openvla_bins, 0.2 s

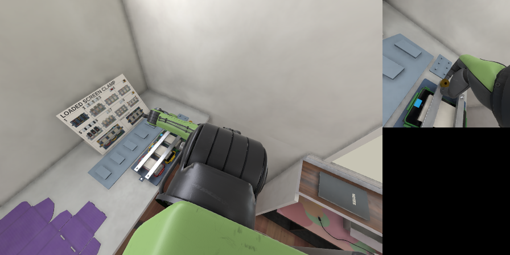R -128 -5 895, 0 61 79, 52 -68 52, 11, tips 15 29 124, 15 66 125, 6 45 62, -10 43 55. Base. Head -68 53. Camera 781, 0 -61 -79

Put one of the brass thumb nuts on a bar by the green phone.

128 128 128 128 128 128 0 128 128 128 128 128 128 128 128 128 128 128 128 128 128 128 128 128
